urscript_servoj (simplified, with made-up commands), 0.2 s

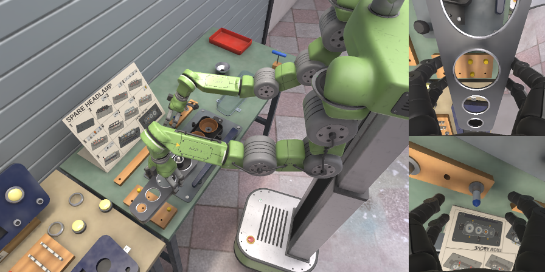R joints -12 16 28 49 155 84 66, 660 -78 46, 37 7 -93, -20 98 0, 95, tips 18 -56 147, 18 55 147, -18 56 147, -18 -56 147. L joints 13 -11 79 38 49 -134 22, 512 298 159, 0 0 -100, -97 26 0, 92, tips 19 54 147, 18 -54 147, -18 -51 147, -18 52 146. Torso joints 819. Base. Camera 213 749 1094, 20 -58 -79, -94 -33 0
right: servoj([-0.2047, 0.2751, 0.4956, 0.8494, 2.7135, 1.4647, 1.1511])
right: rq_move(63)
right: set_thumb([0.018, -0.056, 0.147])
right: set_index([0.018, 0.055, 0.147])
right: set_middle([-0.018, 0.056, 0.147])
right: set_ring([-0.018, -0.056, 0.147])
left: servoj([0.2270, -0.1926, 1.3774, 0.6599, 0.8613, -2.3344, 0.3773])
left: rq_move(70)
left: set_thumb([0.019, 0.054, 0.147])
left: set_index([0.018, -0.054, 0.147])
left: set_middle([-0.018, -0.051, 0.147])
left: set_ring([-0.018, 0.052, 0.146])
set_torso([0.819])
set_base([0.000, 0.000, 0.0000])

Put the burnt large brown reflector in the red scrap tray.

right: servoj([-0.2051, 0.2626, 0.5239, 0.8675, 2.6970, 1.5076, 1.1351])
right: rq_move(61)
right: set_thumb([0.018, -0.057, 0.147])
right: set_index([0.018, 0.056, 0.147])
right: set_middle([-0.018, 0.055, 0.147])
right: set_ring([-0.018, -0.055, 0.147])
left: servoj([0.2270, -0.1936, 1.3785, 0.6604, 0.8615, -2.3350, 0.3777])
left: rq_move(100)
left: set_thumb([0.019, 0.023, 0.144])
left: set_index([0.018, -0.007, 0.139])
left: set_middle([-0.018, -0.005, 0.138])
left: set_ring([-0.018, 0.008, 0.139])
